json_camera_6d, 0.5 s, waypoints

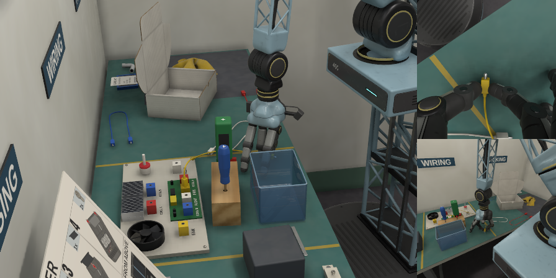R 175 37 1695, 5 87 50, -47 46 -75, 8, tips 0 -19 175, 30 101 174, 0 12 177, -30 101 174. Base. Camera 893, -5 -87 -49
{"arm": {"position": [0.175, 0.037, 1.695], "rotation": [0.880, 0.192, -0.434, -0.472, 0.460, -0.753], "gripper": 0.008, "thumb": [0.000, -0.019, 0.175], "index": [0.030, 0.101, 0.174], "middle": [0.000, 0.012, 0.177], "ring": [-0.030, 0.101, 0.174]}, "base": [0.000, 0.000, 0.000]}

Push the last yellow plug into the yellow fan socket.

{"arm": {"position": [0.152, 0.014, 1.675], "rotation": [0.694, 0.296, -0.656, -0.716, 0.373, -0.590], "gripper": 0.000, "thumb": [0.000, -0.011, 0.172], "index": [0.030, 0.094, 0.176], "middle": [0.000, 0.000, 0.172], "ring": [-0.030, 0.094, 0.176]}, "base": [0.000, 0.000, 0.000]}
